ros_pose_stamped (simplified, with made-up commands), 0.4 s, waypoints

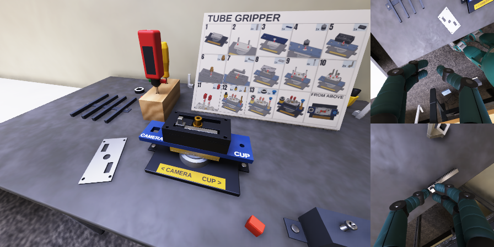R 441 -615 27, 8 -9 -99, 64 -76 12, 6, tips 0 -13 146, 12 13 146, -12 7 147. L 331 328 277, -1 0 -100, -69 -72 1, 17, tips 0 17 145, 12 -16 146, -12 -17 147. Base. Head 0 38. Camera 195 0 233, 79 0 -61, 0 -100 0
right_pose: {position: {x: 0.4410, y: -0.6152, z: 0.0274}, orientation: {x: 0.938, y: 0.342, z: 0.021, w: 0.057}}
right_gripper: {position: 0.0062}
right_thumb: {thumb_x: 0.0000, thumb_y: -0.0135, thumb_z: 0.1459}
right_index: {index_x: 0.0115, index_y: 0.0129, index_z: 0.1461}
right_middle: {middle_x: -0.0115, middle_y: 0.0067, middle_z: 0.1468}
left_pose: {position: {x: 0.3309, y: 0.3280, z: 0.2773}, orientation: {x: 0.928, y: -0.372, z: -0.002, w: 0.003}}
left_gripper: {position: 0.0166}
left_thumb: {thumb_x: 0.0000, thumb_y: 0.0173, thumb_z: 0.1454}
left_index: {index_x: 0.0115, index_y: -0.0161, index_z: 0.1465}
left_middle: {middle_x: -0.0115, middle_y: -0.0167, middle_z: 0.1468}
base: {forward: 0.0000, left: 0.0000, turn_left: 0.000}
head: {pan: -0.002, tilt: 0.659}

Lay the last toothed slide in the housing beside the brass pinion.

right_pose: {position: {x: 0.4410, y: -0.6151, z: 0.0296}, orientation: {x: 0.938, y: 0.342, z: 0.021, w: 0.057}}
right_gripper: {position: 0.0000}
right_thumb: {thumb_x: 0.0000, thumb_y: -0.0066, thumb_z: 0.1438}
right_index: {index_x: 0.0115, index_y: 0.0069, index_z: 0.1451}
right_middle: {middle_x: -0.0115, middle_y: 0.0047, middle_z: 0.1448}
left_pose: {position: {x: 0.3309, y: 0.3280, z: 0.2774}, orientation: {x: 0.928, y: -0.372, z: -0.002, w: 0.003}}
left_gripper: {position: 0.0164}
left_thumb: {thumb_x: 0.0000, thumb_y: 0.0177, thumb_z: 0.1449}
left_index: {index_x: 0.0115, index_y: -0.0158, index_z: 0.1465}
left_middle: {middle_x: -0.0115, middle_y: -0.0176, middle_z: 0.1468}
